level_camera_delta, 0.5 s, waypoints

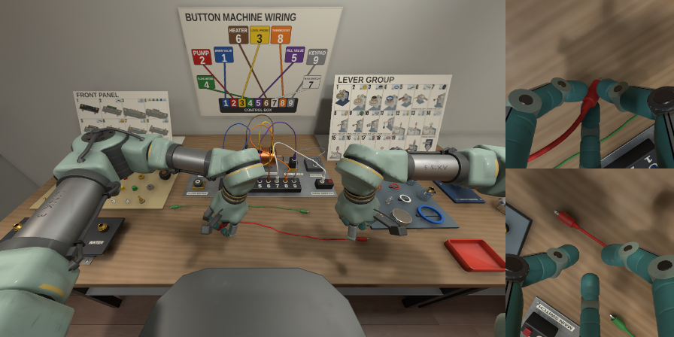R 280 456 254, 30 95 0, -95 30 -1, 24, tips 0 -20 146, 17 10 146, -17 10 147. L -88 472 266, -29 96 0, -96 -29 0, 9, tips 0 16 145, 10 -5 145, -10 -5 144. Base. Head 0 42. Camera 549, 0 68 74, 100 0 0

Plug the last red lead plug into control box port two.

R487528515500500500499t500501499i500500500m501500499 L503498502500500501491t500493497i487505493m513505493 B500500500 E500500
